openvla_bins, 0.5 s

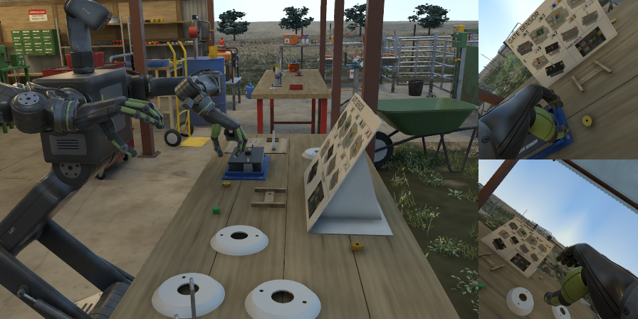R -198 -47 918, 71 63 31, 69 -72 -11, 70, tips 15 5 125, 21 89 126, 4 89 125, -12 90 122, -27 91 108. L -30 -22 1332, 10 96 27, -99 6 15, 37, tips 15 -21 125, 23 -72 125, 6 -73 125, -10 -40 66, -21 -39 59. Base. Camera 460, -3 -96 -29

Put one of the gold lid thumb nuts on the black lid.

128 128 129 128 128 128 184 128 128 128 128 128 128 128 128 128 128 128 128 128 128 128 124 161 118 128 127 131 101 127 133 129 128 125 128 128 126 128 128 128 130 128 129 130 128 128 128
